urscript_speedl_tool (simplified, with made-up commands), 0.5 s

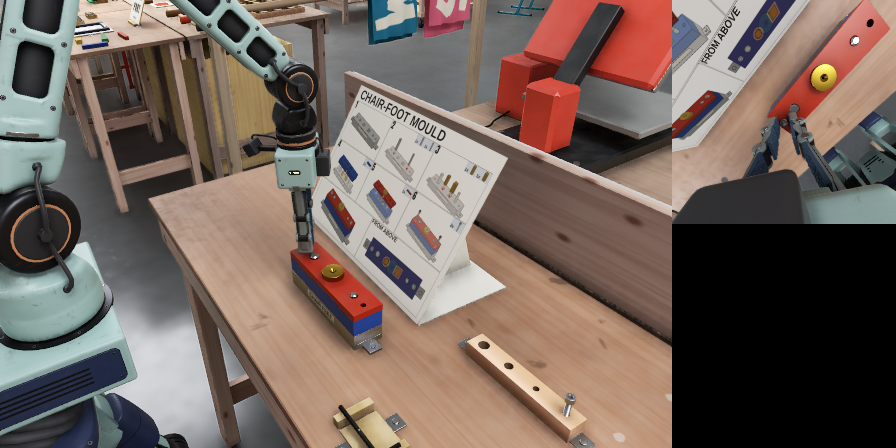R -73 529 802, 1 100 -1, -7 -1 -100, 19. Base. Camera 1506, -2 53 85, 100 4 0

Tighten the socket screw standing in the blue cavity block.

speedl(in_tool([-0.001, -0.002, 0.001, 0.00, -0.01, -1.98]), a=5)
rq_move(220)
set_base([0.000, 0.000, 0.000])
